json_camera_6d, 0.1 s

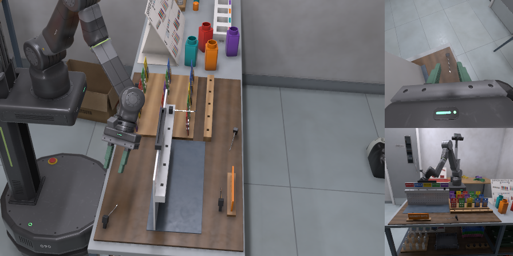R -248 124 1598, -26 96 6, -93 -27 24, 40. Base. Camera 1375, 4 -73 -68
{"arm": {"position": [-0.248, 0.124, 1.598], "rotation": [-0.250, -0.011, -0.968, -0.932, -0.267, 0.243], "gripper": 0.040}, "base": [0.000, 0.000, 0.000]}

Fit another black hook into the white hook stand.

{"arm": {"position": [-0.258, 0.176, 1.611], "rotation": [-0.217, -0.012, -0.976, -0.946, -0.245, 0.213], "gripper": 0.040}, "base": [0.000, 0.000, -0.001]}
